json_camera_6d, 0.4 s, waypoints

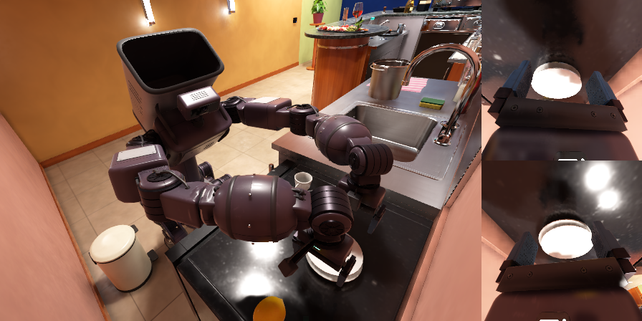R 178 224 505, 12 78 61, -71 -36 61, 94. L 295 145 597, 3 85 53, 70 36 -62, 94. Camera 570, -9 -81 -58
{"right": {"position": [0.178, 0.224, 0.505], "rotation": [-0.698, 0.506, -0.507, -0.705, -0.364, 0.608], "gripper": 0.094}, "left": {"position": [0.295, 0.145, 0.597], "rotation": [0.713, -0.389, 0.584, 0.701, 0.360, -0.616], "gripper": 0.094}}

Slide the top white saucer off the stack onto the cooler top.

{"right": {"position": [0.180, 0.260, 0.528], "rotation": [-0.698, 0.505, -0.507, -0.705, -0.364, 0.608], "gripper": 0.080}, "left": {"position": [0.295, 0.185, 0.616], "rotation": [0.712, -0.397, 0.579, 0.701, 0.363, -0.614], "gripper": 0.080}}
